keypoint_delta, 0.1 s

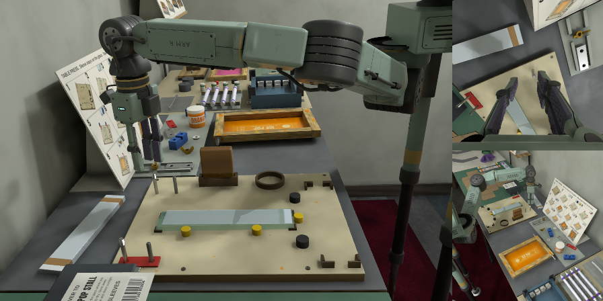R -192 339 724, 0 100 0, 46 0 89, 37. Base. Camera 454, -3 42 91, 100 7 0

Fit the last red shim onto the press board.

R498501542497500502505500498 B500500500
